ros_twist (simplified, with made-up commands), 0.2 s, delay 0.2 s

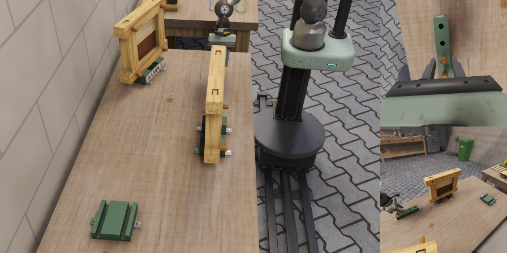R 337 -375 92, 32 2 -95, 7 -100 0, 38. Base. Camera 1828 -258 1006, -75 -12 -65, -17 99 0

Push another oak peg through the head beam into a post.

twist: {linear: {x: 0.002, y: 0.001, z: -0.007}, angular: {x: 0.00, y: 0.00, z: 0.00}}
gripper: {position: 0.038}
cmd_vel: {linear: {x: 0.000, y: 0.000}, angular: {z: 0.00}}
